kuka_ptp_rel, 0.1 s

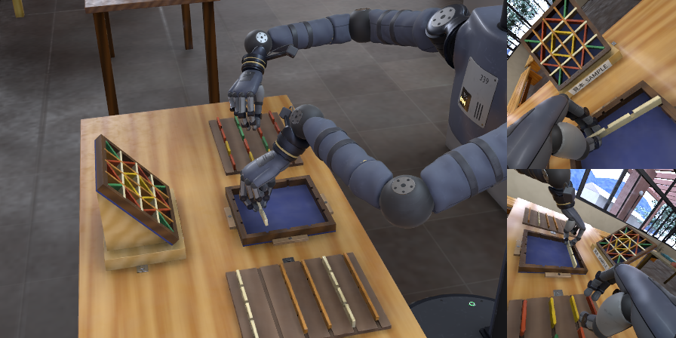R joints 51 68 -52 86 124 -60 -51, 540 -319 96, 0 34 -94, 57 77 28, 23, tips 15 28 124, 24 66 125, 6 67 125, -10 40 66, -22 39 59. L joints 71 11 -79 88 34 -86 75, 591 -35 51, 1 1 -100, -100 -3 -1, 2, tips 15 -38 125, 23 -55 126, 7 -55 126, -10 -42 58, -22 -41 52. Torso joints 623. Base. Camera 832 1222 929, -16 -84 -53, -98 20 -3

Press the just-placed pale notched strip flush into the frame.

R: PTP_REL {A1 0.04, A2 0.04, A3 -0.02, A4 0.18, A5 -0.09, A6 0.07, A7 0.17}
R: GRIP(23.7)
L: PTP_REL {A1 -1.48, A2 2.19, A3 0.11, A4 3.15, A5 -2.57, A6 2.48, A7 2.05}
L: GRIP(0.4)
